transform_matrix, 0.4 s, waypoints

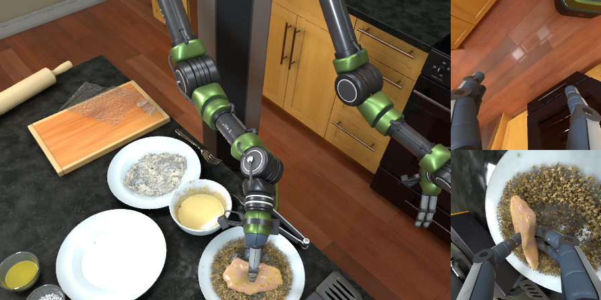R 790 96 952, 50 -2 -87, -87 3 -50, 10, tips 0 -11 145, 12 15 147, -12 18 146. L 442 593 775, 0 0 -100, -100 0 0, 126, tips 0 75 145, 12 -74 147, -12 -74 147. Camera 1198 56 1809, -66 -4 -75, -7 100 1
right matrix: -0.036 -0.865 0.500 0.790 -0.999 0.031 -0.018 0.096 0.000 -0.500 -0.866 0.952; gripper: 0.010; thumb: 0.000 -0.011 0.145; index: 0.012 0.015 0.147; middle: -0.012 0.018 0.146
left matrix: 0.000 -1.000 -0.002 0.442 -1.000 0.000 -0.001 0.593 0.001 0.002 -1.000 0.775; gripper: 0.126; thumb: 0.000 0.075 0.145; index: 0.012 -0.074 0.147; middle: -0.012 -0.074 0.147

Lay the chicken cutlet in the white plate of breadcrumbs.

right matrix: -0.036 -0.870 0.491 0.790 -0.999 0.030 -0.019 0.096 0.001 -0.492 -0.871 0.952; gripper: 0.000; thumb: 0.000 0.001 0.139; index: 0.012 0.002 0.143; middle: -0.012 0.012 0.144
left matrix: 0.000 -1.000 -0.001 0.442 -1.000 0.000 0.000 0.593 0.000 0.001 -1.000 0.775
